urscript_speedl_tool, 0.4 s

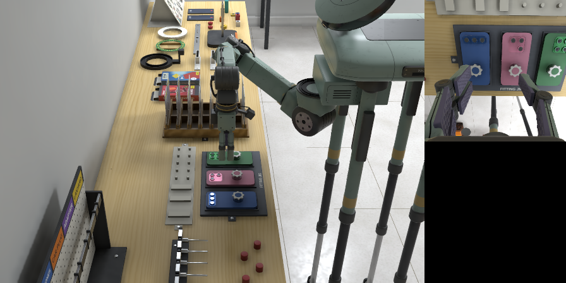R 36 940 1371, 0 100 0, 0 0 100, 70. Base. Camera 1120, 0 55 83, 100 1 0

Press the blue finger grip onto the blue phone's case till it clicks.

halt
